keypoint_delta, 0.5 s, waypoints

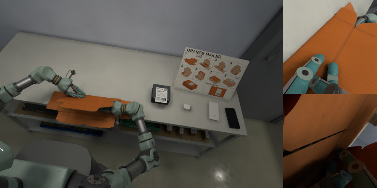R -158 949 493, -85 47 23, -46 -88 11, 32, tips 0 34 130, 14 13 155, -14 12 156. L -295 886 554, 78 60 -16, 59 -80 -10, 26, tips 0 -34 130, 13 -12 155, -11 0 153. Base. Camera 1754, 8 84 54, 100 -9 0

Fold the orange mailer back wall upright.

R499509501504502496505512497t500499501i497485497m499466491 L500504501507490497493509499t500500500i500500500m488479504 B500500500
